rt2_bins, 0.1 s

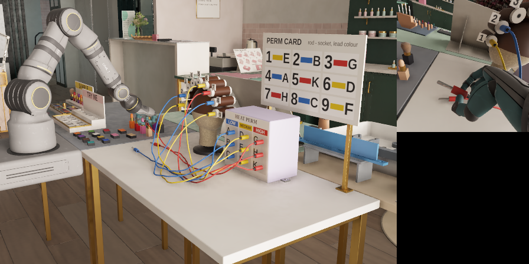R 533 185 93, 18 44 -88, 94 -34 2, 3, tips 15 27 90, 16 48 92, 6 38 52. Base. Camera -204 -1298 486, 53 81 -25, 83 -55 0

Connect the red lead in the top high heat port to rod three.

0 128 126 136 129 129 115 255 128 129 128 128 128 128 128 128 128 128 128 128
